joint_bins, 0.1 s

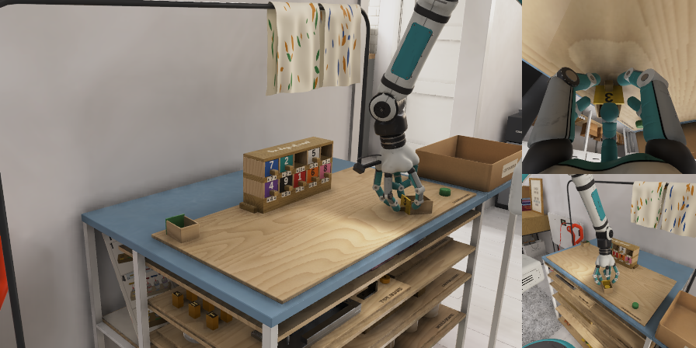R joints 19 38 117 -24 34 102, 445 -192 41, -19 -17 -97, -16 -97 21, 48, tips 0 -35 147, 32 -10 147, 24 33 146, 13 -17 93, -39 -13 147. Torso joints 655. Base. Camera 82 1043 487, 51 -80 -30, -84 -54 1

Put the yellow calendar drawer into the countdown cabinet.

128 128 128 128 128 128 78 128 128 128 128 128 128 128 128 128 128 128 128 128 128 128 128 128 128 128
